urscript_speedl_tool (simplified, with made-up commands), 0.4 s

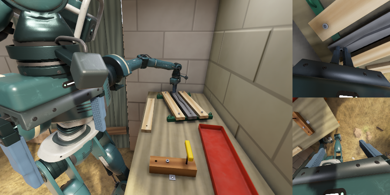R -116 161 172, 0 100 0, -42 0 -91, 110. L 242 441 1111, -1 100 1, -60 0 -80, 12. Base. Camera 1322, 0 41 91, 100 0 0

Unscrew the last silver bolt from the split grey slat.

right: speedl(in_tool([0.000, 0.000, 0.000, 0.00, 0.00, 0.00]), a=5)
right: rq_move(0)
left: speedl(in_tool([-0.001, 0.000, -0.001, -0.01, 0.00, -1.37]), a=5)
left: rq_move(255)
set_base([0.000, 0.000, 0.000])
